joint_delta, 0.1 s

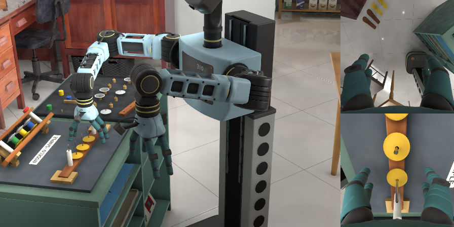R joints 91 56 -99 108 88 -82 95, 454 -224 42, 0 0 -100, 74 -67 0, 112, tips 19 -64 132, 19 64 131, -19 65 131, -19 -65 131. L joints 125 54 -110 68 -74 105 -77, 519 403 276, 0 0 -100, 0 -100 0, 112, tips 19 66 131, 19 -66 131, -19 -66 131, -19 66 131. Torso joints 604. Base. Camera 1031 1414 947, -45 -78 -43, -86 50 -2

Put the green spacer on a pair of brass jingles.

R509503507505509487501480t500511500i500490500m500488500r500512500 B500500500
